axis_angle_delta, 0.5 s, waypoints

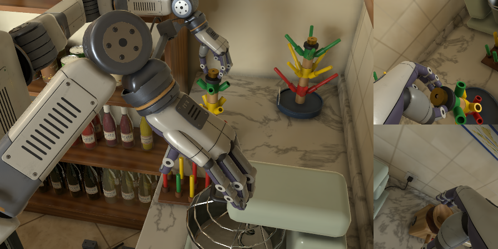R 619 -87 555, 0 0 -100, 100 0 0, 96, tips 15 -12 123, 21 106 124, 4 106 125, -13 107 122, -28 104 102. L 420 588 294, 0 0 -100, -100 9 0, 34, tips 15 -22 125, 24 -72 125, 7 -71 126, -10 -40 66, -21 -39 58. Base. Camera 740 -461 969, -28 72 -63, 93 36 -1

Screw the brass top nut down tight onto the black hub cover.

right position: 0.0 0.0 0.0
left position: 0.0 0.0 0.0; rotation: 0.00 0.00 1.00 38.7; gripper: 3.4; thumb: -0.1 0.0 0.0; index: 0.0 0.0 0.0; ring: 0.0 0.0 -0.1; little: 0.1 0.0 0.1
base: 0.0 0.0 0.0
